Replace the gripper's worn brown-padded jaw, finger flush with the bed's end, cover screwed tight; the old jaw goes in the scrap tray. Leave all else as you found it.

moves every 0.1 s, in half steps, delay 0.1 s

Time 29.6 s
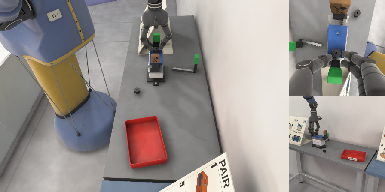C546 R508644468500600500400500507026t500475676i515524678m485524678e426517404

R527498468t500499501
R507500464t500497501i500489498e487502484
R483500463i500486497m500496499e475496476
R464500471i500489497m500488497e466496470
R459498496i500498500m500487497
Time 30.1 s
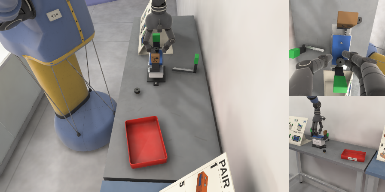C546 R509644460499600500400499507030t500475677i515523678m485531680e425517403

R464496522i500502500
R480496539i500503501m500499500
R498498547m500502501
R514500546t500509498
R525500531t500512497
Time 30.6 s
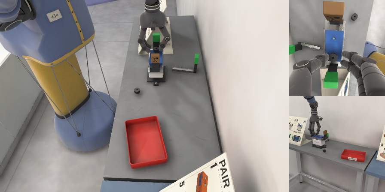C546 R505644466500600500400500507034t500467678i515523678m485523678e423516402

R537498505t500509498m500501500
R542498480t500502500e516506509
R527498465t500498501
R506498462i500489498
R483500463i500485496
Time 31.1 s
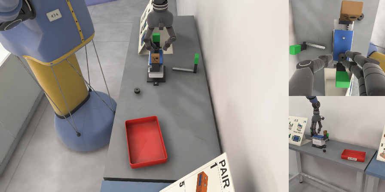C546 R512644464499600500400499507034t500476676i515534680m485531679e427517405

R464500471i500489497m500489498
R459500496i500498499m500487497
R464496522i500502501m500494499
R480496539i500503501m500499500
R496498548m500502501e519498521
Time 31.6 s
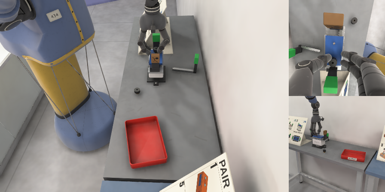C546 R504644461500600500400500507030t500470678i515522678m485522678e421517399

R514500546t500509498e528500527
R527498530t500512497
R538498503t500510497m500501500
R541498482t500502499
R527498468t500498501
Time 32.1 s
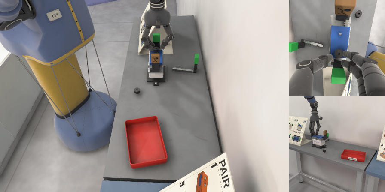C546 R510644467499600500400499507027t500477676i515531679m485524678e427517406

R508498461t500497501i500488498
R483500463i500485497
R464500471i500488497m500489497
R458498494i500498499m500487497e472492480
R463496520i500502500e485492496
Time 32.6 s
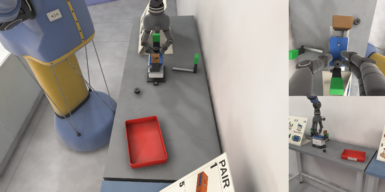C546 R507644459500600500400500507026t500475677i515521677m485526678e423518400

R479496540i500503501m500499500e504496509
R498498547i500502501m500502501
R514500546t500509498
R525500531t500512497i500501500
R538498506t500510498
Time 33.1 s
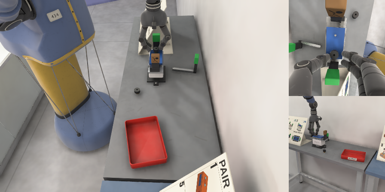C546 R506644468500600500400500507029t500472677i515524678m485524678e424516404

R543498481t500502500
R527498465t500498501
R508498461i500488498
R483498463i500485497
R464500471i500487497m500489497e467492472
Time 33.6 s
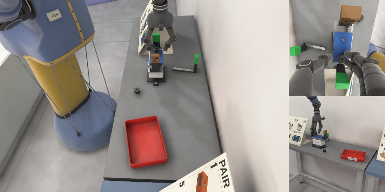C546 R511643462499600500400499507034t500475677i515527679m485535680e427518404

R458500494i500497500m500487497
R463496520i500502501
R479496540m500499500
R496498548t500502499m500502500
R514500546t500509498
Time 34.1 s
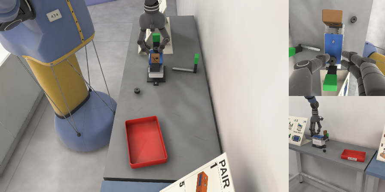C546 R504643462501600500400501507033t500467679i515523678m485522677e421516400

R524498532t500512497i500501500
R517498515t500510498
Rt500502500
Rt500499501
Rt500497501
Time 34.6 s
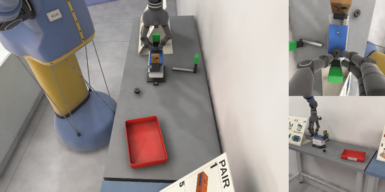C546 R507644469500600500400500507024t500477676i515524678m485524678e426517405

R504498502t500498500
R522498493
R536498481e510504508
R527498468
R506496462i500488498
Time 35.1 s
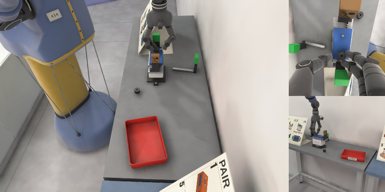C546 R512643465499600500400499507033t500475677i515536680m485525678e428517406

R481498464i500484496m500496500
R464500471i500487496m500489499
R459500496i500498499m500487498
R464496522i500502501
R479496538i500504502m500499500
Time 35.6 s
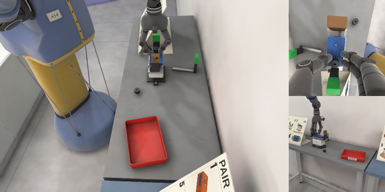C546 R505644460500600500400500507025t500475677i515521677m485523678e422517400

R495498547m500502500
R514500546t500509498i500501500e528502527
R527498530t500512497
R538498503t500510497
R541498482t500502499
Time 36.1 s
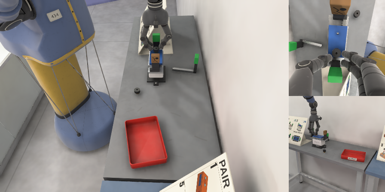C546 R508643468500600500400500507026t500475676i515524678m485524678e426516405

R527500468t500498501
R508500461i500488498
R483500463i500485497
R464500471i500488497m500489498
R458498494i500498499m500487497e472490480
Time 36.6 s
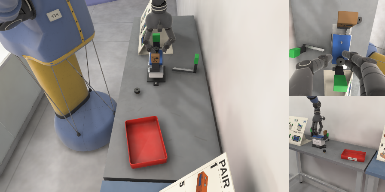C546 R509644460499600500400499507030t500475677i515523678m485531679e425517403

R463496520i500502501m500493499
R480496539m500499500
R498498547i500502501m500502501
R513500544t500509498
R525498531t500512497
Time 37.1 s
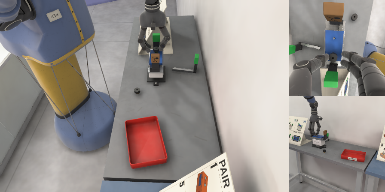C546 R504643465500600500400500507035t500465679i515523678m485522678e423516402

R538498506t500510497
R541498482t500502500
R527500465t500498501e501504497
R510500460i500489497
R483498463i500485496m500497499
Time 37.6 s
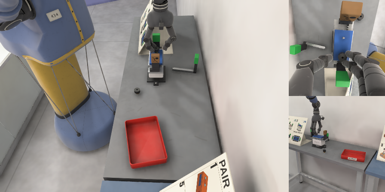C546 R512643464499600500400499507034t500476677i515533680m485531680e427517406

R465498473i500489497m500488497
R459498496i500498500m500487497
R461496521i500502501
R478496539i500503501m500499500
R496498548m500502500
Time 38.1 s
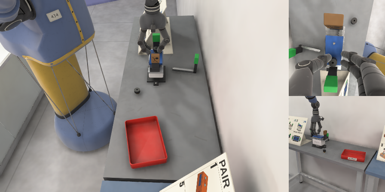C546 R504643461500600500400500507027t500472677i515522677m485522677e421516400

R514500546t500509498m500502501
R527498530t500512497
R538498503t500510497i500501500e522506519
R540500481t500502499e515506512
R526498466t500498501
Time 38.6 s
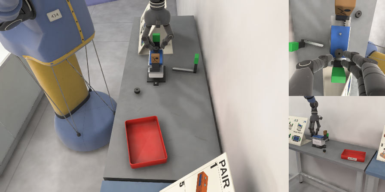C546 R510643467499600500400499507027t500477676i515531679m485524678e427516406

R508500461t500497501i500489498
R483502463i500486498m500497499
R468500473i500489498m500489497
R477498498i500498500m500487497
R494498523i500502500
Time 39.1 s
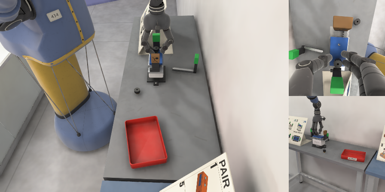C546 R507643459500600500400500507026t500475677i515521678m485526678e423517401

R504500531m500498500
R507500524
hold
R498498504m500501500
hold
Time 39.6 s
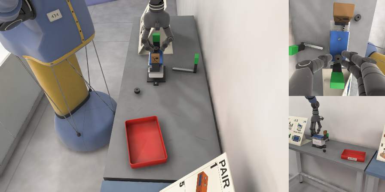C546 R508644464500600500400500507026t500475677i515523678m485523678e425517403

hold
Rt500504500i500496500m500496500
Rt500505500m500495500
Rt500505500i500496500m500495500
Rt500505500i500496500m500495500
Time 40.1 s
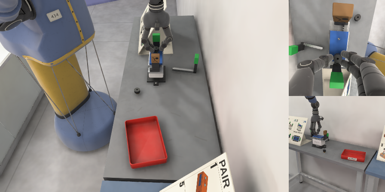C546 R508644464500600500400500507020t500478677i515520678m485520678e425517403

Rt500499500i500496500m500500499
Rt500501499i500499500m500499499
Rt500506498i500498499m500495499
Rt500511497i500495498m500492498
R499498503500498500500t500510497
R499498503500484500500i500494498
R499496503500470500500m500492498e499490510
R498496504500466500500m500492497
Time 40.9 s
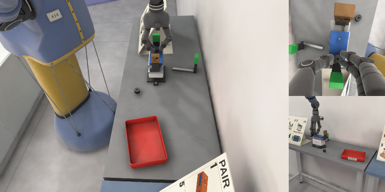C546 R508644464500600500400500501016t500480677i515518678m485519678e424516403

R498494504500464500500t500510496m500491497
R499490503500466500500t500511496i500493498m500491497
R499484503500472500500t500512495i500493497
R499478503m500490496
R498472504499496498500
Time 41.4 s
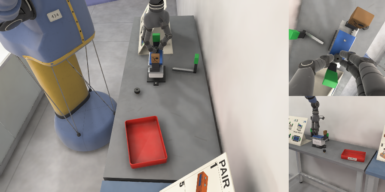C546 R508643464499600500404500471015t500480677i515517678m485519678e423513406

R498480504m500490496
Rt500502500i500498500m500495499
Rt500502500i500498500m500497500
Rt500496504i500502503m500502503
Rt500497504i500501503m500501503
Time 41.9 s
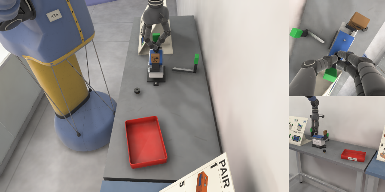C546 R508639464500600500405500469000t500491672i515511675m485510675e422511407

Rt500498503i500500502m500500502
Rt500502501i500496500m500496500
Rt500491500i500507500m500508500
Rt500485500i500513500m500515500
Rt500487500
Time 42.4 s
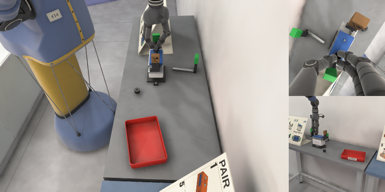C546 R508639464500600500405500469001t500488676i515512678m485510678e422511407

Rm500508500
hold
hold
hold
hold
R499498503500514500500
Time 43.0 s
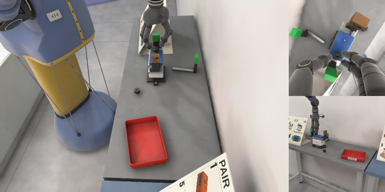C546 R508639464500600500405500469027t500475676i515524678m485524678e422511407

R499498503500526500500
R501498502500532500500
R500500500500534500500
R498502501500534500500
R499504503500532500500
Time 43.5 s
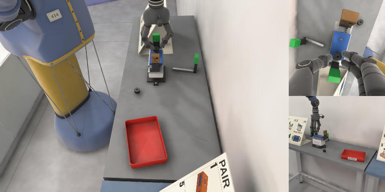C546 R508640464500600500400500495027t500475676i515524678m485524678e423514404

R499512503498520501500
R499520503
R501516504500500500500
hold
hold
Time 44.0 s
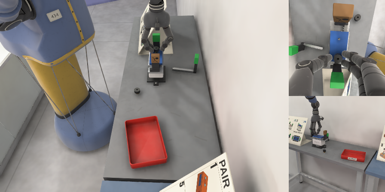C546 R508644464500600500400500507027t500475676i515524678m485524678e425517403

hold
R479498494e484494491
R463498488e473494482
R471496507
R492498532t500506499
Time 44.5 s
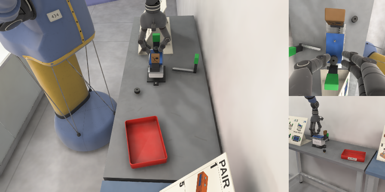C546 R504643462500600500400500507035t500467678i515524678m485524678e421516401

R513500542t500511498
R528500532t500514497
R539500505t500511497
R541500482t500502499
R526498466t500497501
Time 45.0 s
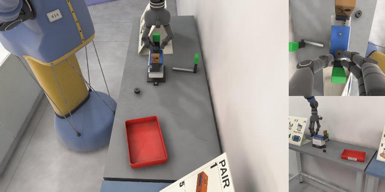C546 R510643467499600500400499507027t500478675i515532679m485524678e427517405

R508500461i500488498
R482500466i500487498e475496476
R464500471i500489497m500493499
R457500497i500498499m500490499
R461498521i500502500m500495499
